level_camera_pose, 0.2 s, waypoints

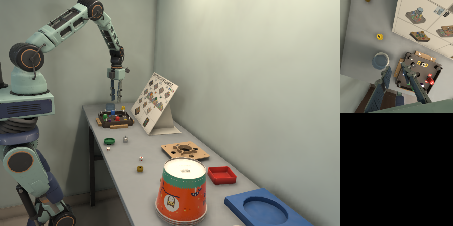R -302 430 1559, -1 100 -1, 86 0 -51, 36. Base. Camera 543, 2 31 95, 100 -7 0
R425608640499600499586500449036 B500500500

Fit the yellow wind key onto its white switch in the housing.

R430613662500600500590500456035
